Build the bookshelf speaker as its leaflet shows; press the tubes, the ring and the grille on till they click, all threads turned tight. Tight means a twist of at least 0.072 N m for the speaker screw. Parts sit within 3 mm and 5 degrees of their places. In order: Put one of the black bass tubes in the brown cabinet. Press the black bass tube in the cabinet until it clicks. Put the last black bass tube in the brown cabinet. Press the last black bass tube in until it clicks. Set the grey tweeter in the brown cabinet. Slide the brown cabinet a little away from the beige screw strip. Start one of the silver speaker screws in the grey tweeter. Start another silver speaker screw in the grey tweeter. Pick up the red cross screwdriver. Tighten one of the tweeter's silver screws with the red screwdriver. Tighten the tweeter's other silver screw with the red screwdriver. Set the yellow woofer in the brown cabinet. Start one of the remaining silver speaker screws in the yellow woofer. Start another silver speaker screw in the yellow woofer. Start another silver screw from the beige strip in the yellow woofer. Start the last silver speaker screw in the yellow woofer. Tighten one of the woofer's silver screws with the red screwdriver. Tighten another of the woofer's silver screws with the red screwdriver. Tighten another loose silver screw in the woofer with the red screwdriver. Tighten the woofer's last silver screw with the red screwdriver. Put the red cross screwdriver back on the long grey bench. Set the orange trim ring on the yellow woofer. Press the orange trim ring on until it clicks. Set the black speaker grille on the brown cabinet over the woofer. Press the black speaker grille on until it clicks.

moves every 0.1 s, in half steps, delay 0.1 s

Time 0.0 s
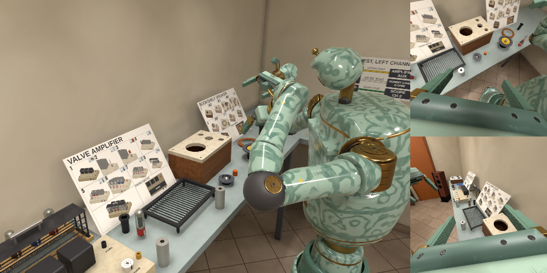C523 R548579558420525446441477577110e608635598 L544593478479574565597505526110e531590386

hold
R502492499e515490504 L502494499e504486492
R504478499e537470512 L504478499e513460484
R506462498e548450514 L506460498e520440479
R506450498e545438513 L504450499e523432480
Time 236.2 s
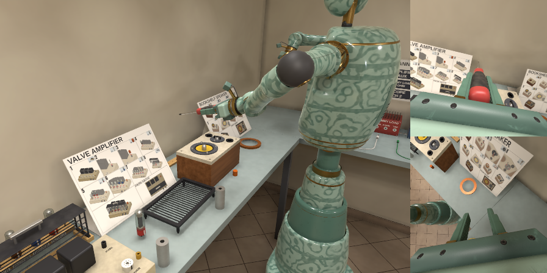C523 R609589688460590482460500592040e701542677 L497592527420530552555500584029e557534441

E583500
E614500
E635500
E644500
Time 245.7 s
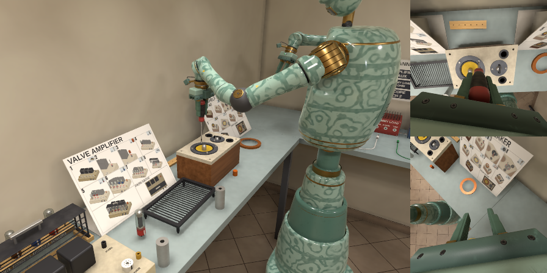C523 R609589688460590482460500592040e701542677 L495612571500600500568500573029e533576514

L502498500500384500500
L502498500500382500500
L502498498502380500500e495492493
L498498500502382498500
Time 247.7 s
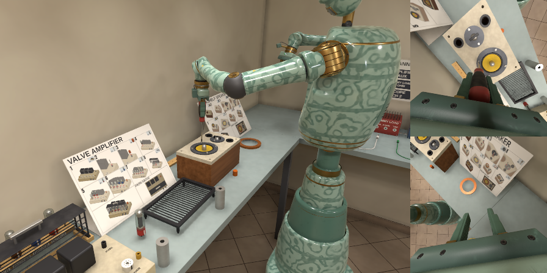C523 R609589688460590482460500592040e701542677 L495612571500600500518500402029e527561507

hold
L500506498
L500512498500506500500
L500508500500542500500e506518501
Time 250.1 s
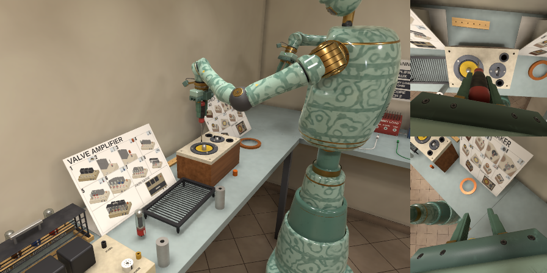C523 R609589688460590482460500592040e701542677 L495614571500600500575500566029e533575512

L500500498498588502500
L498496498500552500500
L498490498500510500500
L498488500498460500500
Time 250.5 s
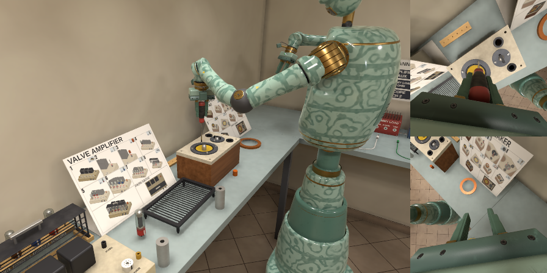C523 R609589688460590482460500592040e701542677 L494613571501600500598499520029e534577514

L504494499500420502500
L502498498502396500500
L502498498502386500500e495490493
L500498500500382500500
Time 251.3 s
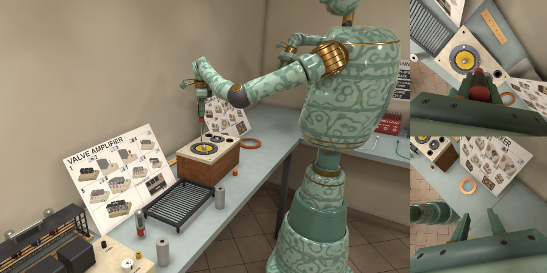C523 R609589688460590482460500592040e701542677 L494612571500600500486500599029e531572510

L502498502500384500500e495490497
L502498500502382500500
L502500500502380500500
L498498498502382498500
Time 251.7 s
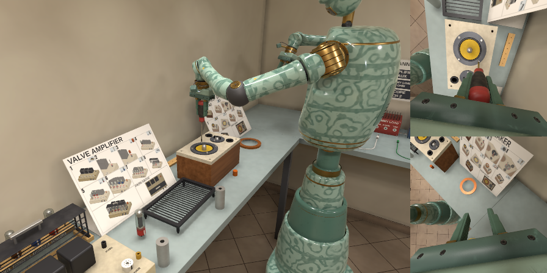C523 R609589688460590482460500592040e701542677 L495612571499600500415500552029e529569509

L498498498502382498500
L502498502500382500500
L502498502500382500500
L502498498502382500500e497492494
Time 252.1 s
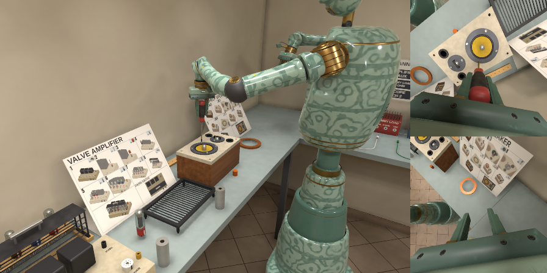C523 R609589688460590482460500592040e701542677 L495612571500600499406500466029e528565508

L500498498502382500500
L502500498502382500500
L502498500502384500500
L498498500502396498500
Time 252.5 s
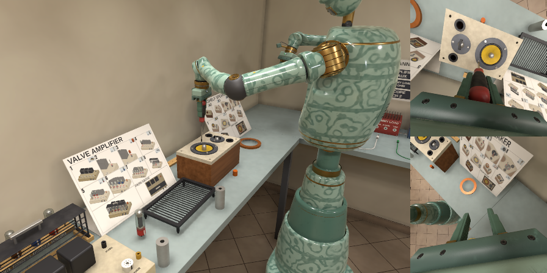C523 R609589688460590482460500592040e701542677 L495612571500600500467500406029e527563507

L498498500500412498500
L500498500500448500500
hold
L502500500500498500500
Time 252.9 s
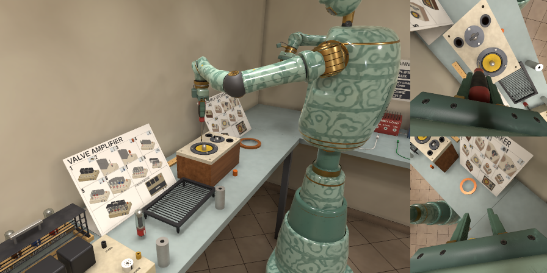C523 R609589688460590482460500592040e701542677 L494612571500600500518500402029e526560507

L500498500
L500498500
L500500500
L502506500
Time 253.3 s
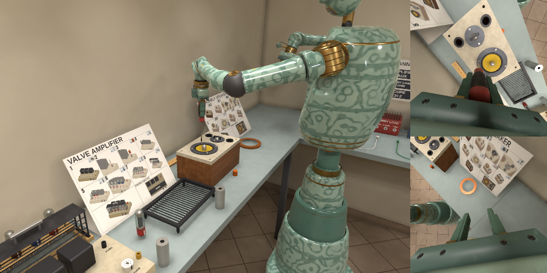C523 R609589688460590482460500592040e701542677 L494612571500600500519500402029e526560507

L500510498500506500500
L500508498500540500500
L500502498500580500500
L502502498500604502500
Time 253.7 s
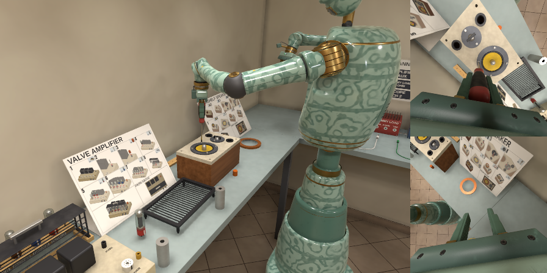C523 R609589688460590482460500592040e701542677 L494614571500600500498500400029e527561507

L504502499498616502500
L500502500498618500500
L500502500498620500500e507522509
L502502500498620500500
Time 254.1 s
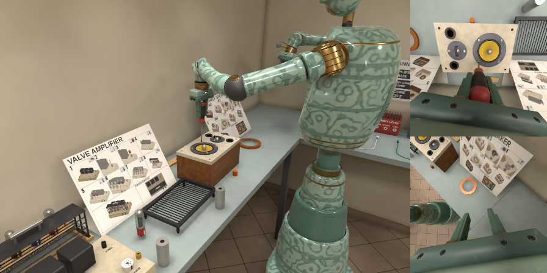C523 R609589688460590482460500592040e701542677 L494614571500600500423500436029e527563507

L502502500498620500500
L499502496500618500500
L499502496500618500500
L500502498498618500500
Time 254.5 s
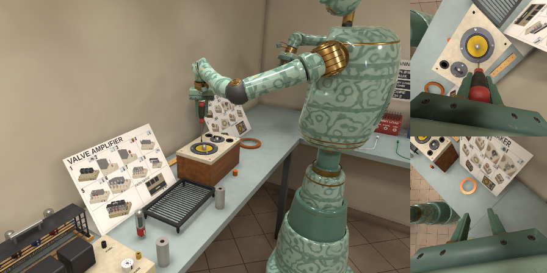C523 R609589688460590482460500592040e701542677 L495614571500600501402500520029e529567508

L500502498498618500500
L502502498498618502500
L502502498498618502500e509520509
L498502498498618500500
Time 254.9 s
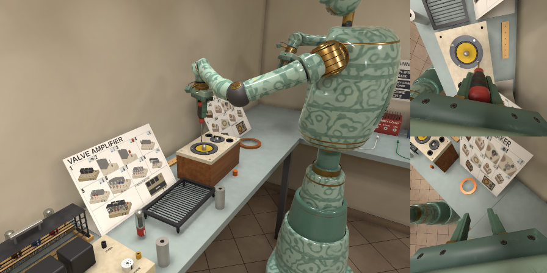C523 R609589688460590482460500592040e701542677 L495614571500600501454499589029e530570509

L498502498498618500500
L502502498498620502500
L500502498498618502500
L498502498498618500500
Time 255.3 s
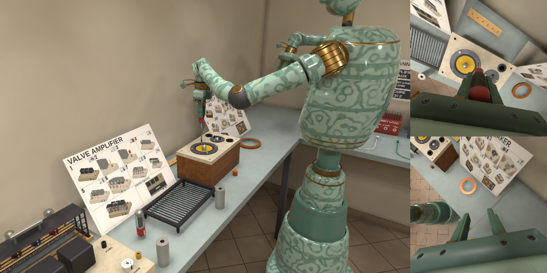C523 R609589688460590482460500592040e701542677 L495614571500600500540500592029e531573511

L498502498498616500500e509516509
L500502500498606502500
L499500496500588502500
L500496498500552502500
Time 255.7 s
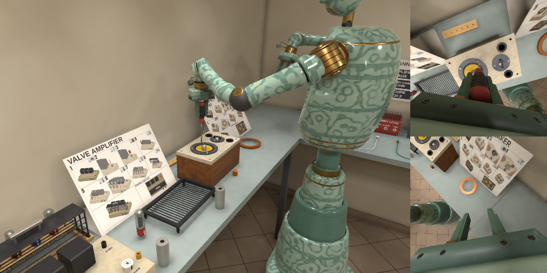C523 R609589688460590482460500592040e701542677 L495614571501600500594500533029e533575513

L502490500498510502500
L500488500498460500500
L500494500500418500500
L500498498502396500500
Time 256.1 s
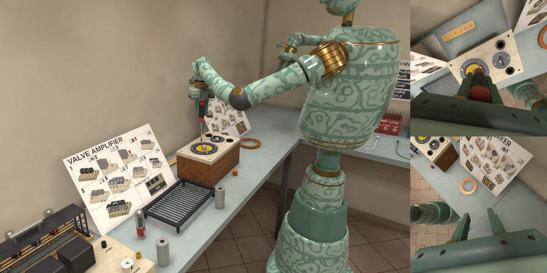C523 R609589688460590482460500592040e701542677 L494612571500600500592500540029e532575512

L500498498502386500500
L502498498502382500500e493490495
L502498502500382500500
L502500502500384500500
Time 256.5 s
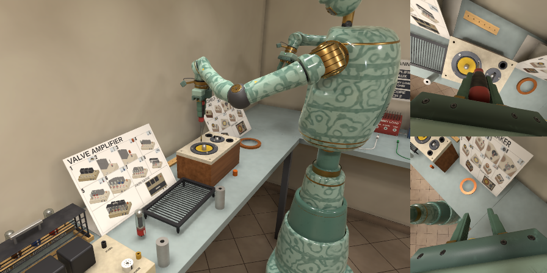C523 R609589688460590482460500592040e701542677 L495612571500600500530500595029e531572510

L502498498502382500500
L502498498502382500500
L500498498502382498500
L498498498502382498500
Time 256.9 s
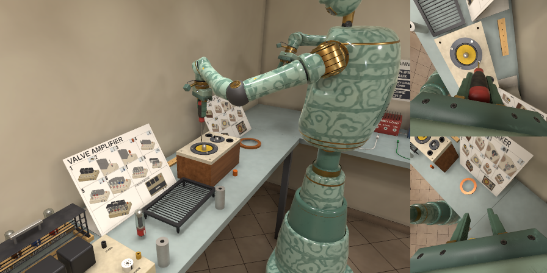C523 R609589688460590482460500592040e701542677 L495613571500600500445500584029e529569509

L502498502500382500500e496490499
L502498502500382500500
L502498500502382500500
L497500496502382498500
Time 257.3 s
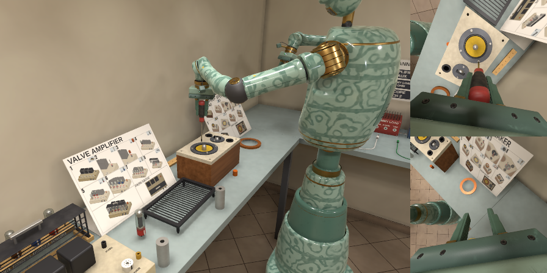C523 R609589688460590482460500592040e701542677 L495612571500600500401500510029e528566508

L498498498502380498500
L502498502500382500500
L502498502500382500500
L502498500502382500500
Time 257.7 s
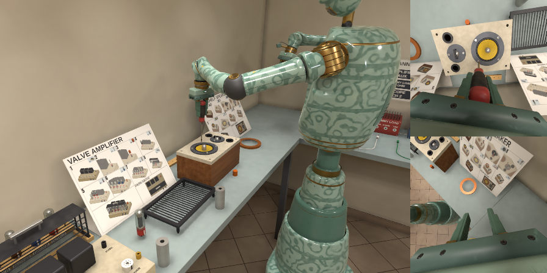C523 R609589688460590482460500592040e701542677 L495612571500600500430500429029e527562507

L500498498502384500500
L500498500500396500500e498492502
L502498502500414500500
L502500498502448500500
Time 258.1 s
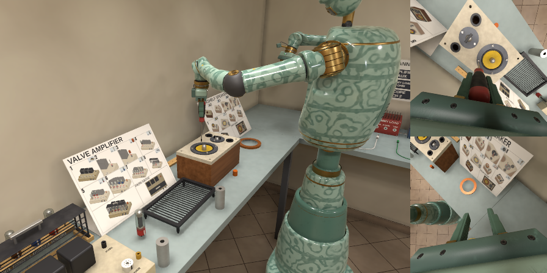C523 R609589688460590482460500592040e701542677 L494612571500600500504500400029e526559507

hold
hold
L500498500500500500500
hold
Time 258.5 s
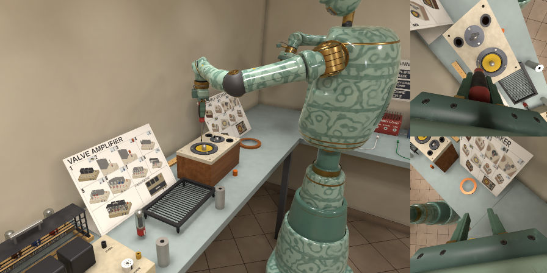C523 R609589688460590482460500592040e701542677 L494612571500600500518500402029e526559506

L502504502
L502510502500506500500
L500508502498542500500
L500504500500582500500
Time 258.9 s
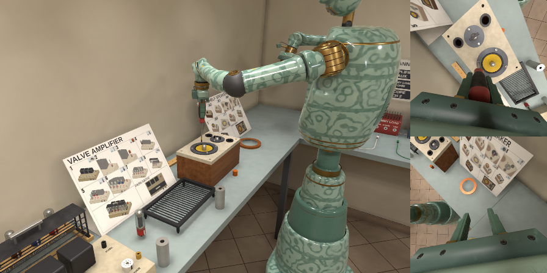C523 R609589688460590482460500592040e701542677 L495614571500600500513500401029e526560506

L500502500500604500500
L500502498500616500500
L500502498500618500500
L500502498500618500500
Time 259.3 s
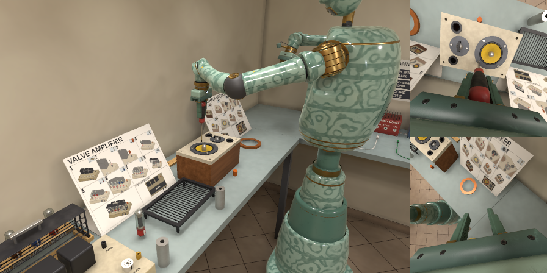C523 R609589688460590482460500592040e701542677 L494614571500600500439500421029e527562507

L502502498500620502500
L504502499498620502500
L500502500498620500500e507520507
L500502500498620500500
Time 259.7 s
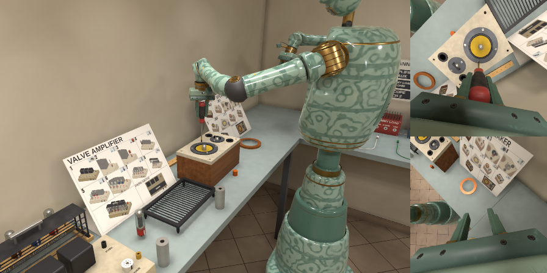C523 R609589688460590482460500592040e701542677 L495614571499600500400499498029e528565507

L499502496500618500500
L500502498500618500500
L500502500498620500500
L502502498498620502500
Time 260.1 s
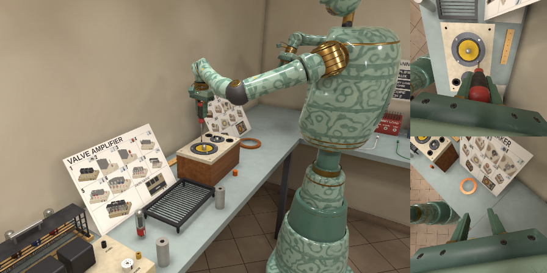C523 R609589688460590482460500592040e701542677 L495614571500600500435500576029e529568508

L501502496500618502500
L497502496500618500500
L498502498498618500500e510518513
L500502500498618502500
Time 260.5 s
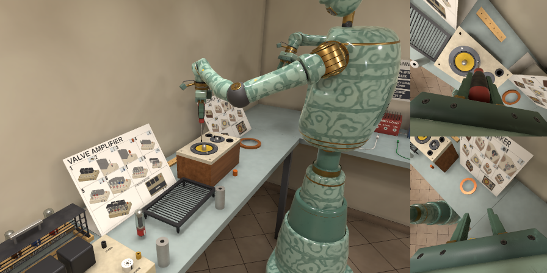C523 R609589688460590482460500592040e701542677 L494614571501600501519499598029e530570509

L500502500498618502500
L500502498500616502500
L498502498500606500500
L498500500498588500500
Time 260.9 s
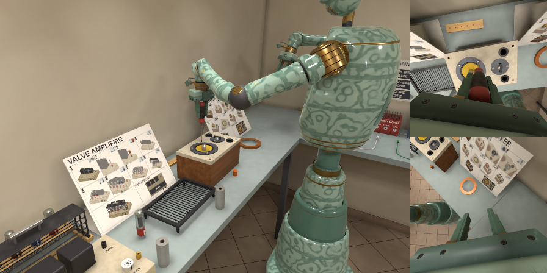C523 R609589688460590482460500592040e701542677 L495614571500600500587500549029e532573511

L500496502498552502500
L500490498500510502500
L499488496502460502500
L500494498502418500500
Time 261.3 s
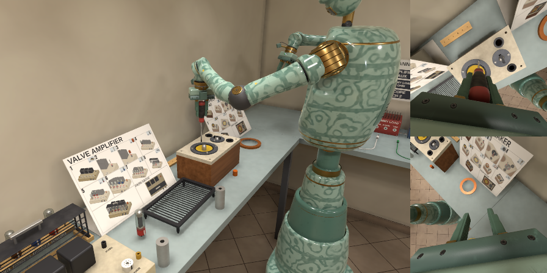C523 R609589688460590482460500592040e701542677 L494613571500600500597500525029e532574512

L502498502500396500500e495492497
L500498502500386500500
L502498498502382500500
L501498496502382500500
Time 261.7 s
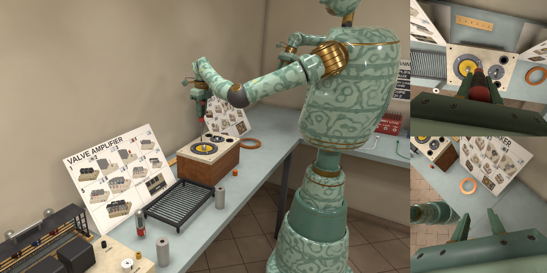C523 R609589688460590482460500592040e701542677 L494613571500600500550500587029e531572511

L502498498502384500500
L498498500500382498500
L500498502500382498500
L502500502500382500500e497492496
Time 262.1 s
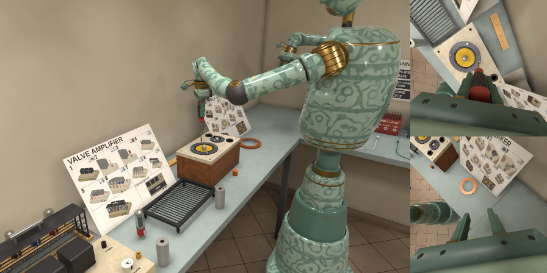C523 R609589688460590482460500592040e701542677 L494612571500600500465500594029e529568509

L502498498502382500500
L502498498502382500500
L502498500500382500500
L502500502500382500500
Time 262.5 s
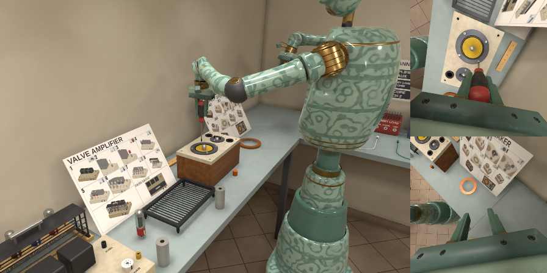C523 R609589688460590482460500592040e701542677 L495613571500600500405500531029e528565508

L502498500502382500500
L502498500502382500500
L498498498502382498500
L498498498502382498500
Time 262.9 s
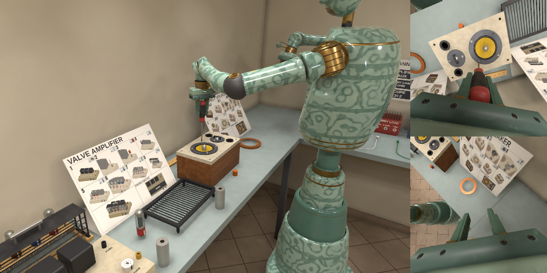C523 R609589688460590482460500592040e701542677 L495613571500600500416500446029e527562507

L500498498502382500500
L502498502500386500500
L502498502500396500500e498492502
L502498498502412500500
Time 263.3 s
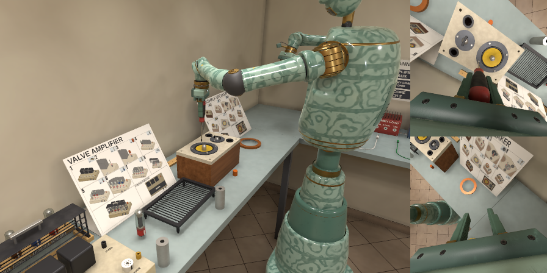C523 R609589688460590482460500592040e701542677 L495612571500600500486500401029e526558506

L500500498502448500500
L500498500500482500500
hold
hold
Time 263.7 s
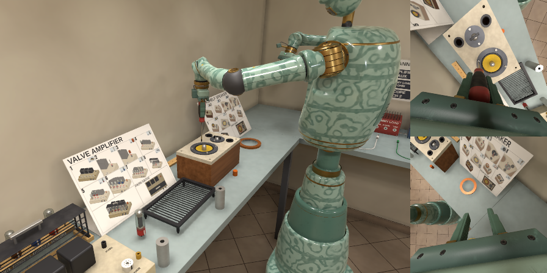C523 R609589688460590482460500592040e701542677 L494612571500600500519500402029e526558506

L500506500
L500512498500506500500
L500510498500542500500
L500502500500582500500
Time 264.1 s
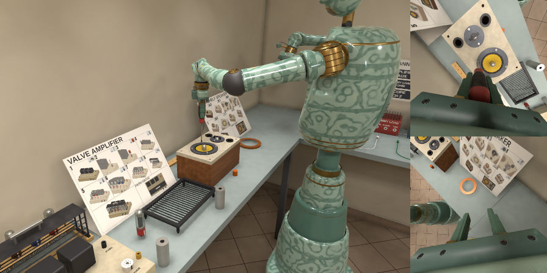C523 R609589688460590482460500592040e701542677 L494614571500600500513500401029e526558506

L500502502498606500500
L502502498500614502500
L500502500500618500500
L500502498500620500500
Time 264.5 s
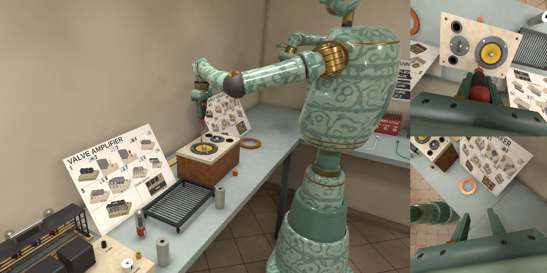C523 R609589688460590482460500592040e701542677 L495614571500600500440500420029e526561507

L500502498500620500500
L500502498500618500500
L504502499498618502500
L504502499498620502500
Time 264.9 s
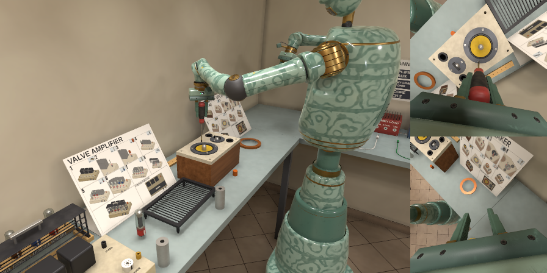C523 R609589688460590482460500592040e701542677 L494614571500600500400500497029e527563507

L500502500498620500500
L499502496500618500500e507520505
L500502498500618500500
L500502500498620500500
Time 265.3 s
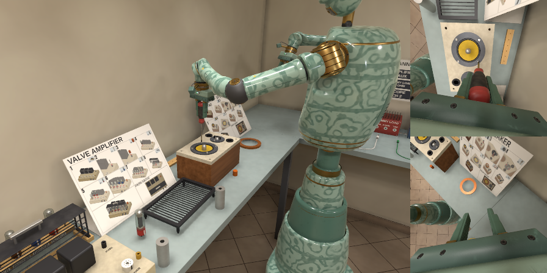C523 R609589688460590482460500592040e701542677 L495614571500600500435500576029e528567508

L500502500498620500500
L500502498500618500500
L500502498500618500500
L502502498500618502500
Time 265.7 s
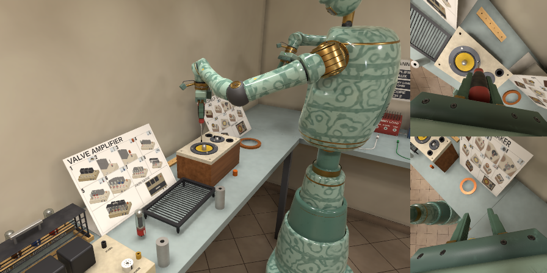C523 R609589688460590482460500592040e701542677 L495614571500600500519500598029e530569509

L502502498500618502500
L498502500498616500500e509518509
L498502500498606500500
L498500498500588500500
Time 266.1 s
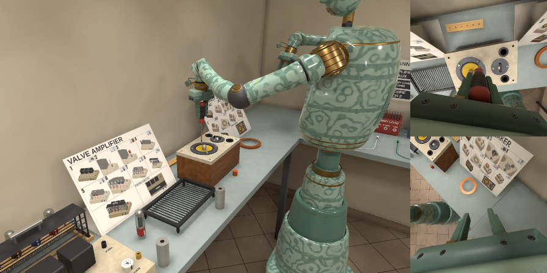C523 R609589688460590482460500592040e701542677 L495614572501600499587500549029e531572511

L502496498500550502500
L502490498500510502500
L498490500500462500500
L500494502500418500500
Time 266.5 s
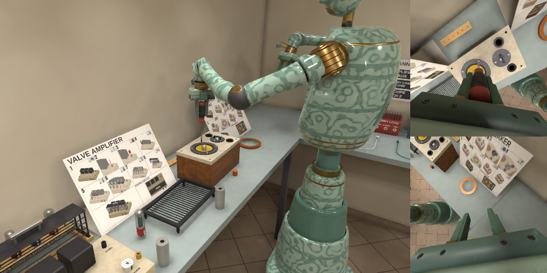C523 R609589688460590482460500592040e701542677 L495613571500600500597500525029e531573511

L502498498502394500500
L502498498502388500500
L502498498502384500500
L502498500500382500500
